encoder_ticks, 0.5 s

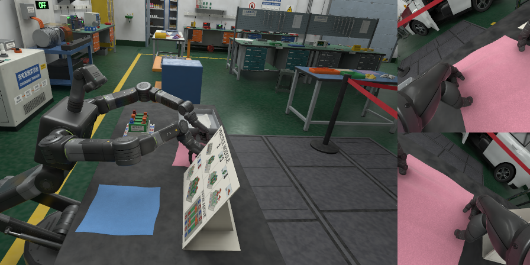R joints 120 22 -100 78 69 -69 72, 700 -79 815, 1 7 -100, 99 -15 0, 34, tips 15 13 124, 15 80 125, 7 43 74, -10 41 66, -21 39 59. L joints 123 28 -110 70 96 -46 40, 729 114 815, -4 -24 -97, -99 14 1, 33, tips 14 -14 125, 15 -80 126, 6 -43 74, -10 -40 66, -22 -39 60. Torso joints 103. Base. Camera 570 -1164 1513, 10 89 -44, 99 -7 8
3410,2300,909,2937,2834,1265,2863,34,15,13,124,15,80,125,7,43,74,-10,41,66,-21,39,59,3447,2368,799,2842,3143,1527,2503,33,14,-14,125,15,-80,126,6,-43,74,-10,-40,66,-22,-39,60,103,0,0,2048

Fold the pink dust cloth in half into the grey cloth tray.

3405,2298,908,2933,2834,1268,2862,34,15,13,124,15,80,126,7,43,74,-10,41,66,-21,39,59,3440,2365,799,2838,3142,1530,2502,34,15,-14,125,16,-81,125,6,-43,74,-10,-40,66,-22,-39,60,102,0,0,2048
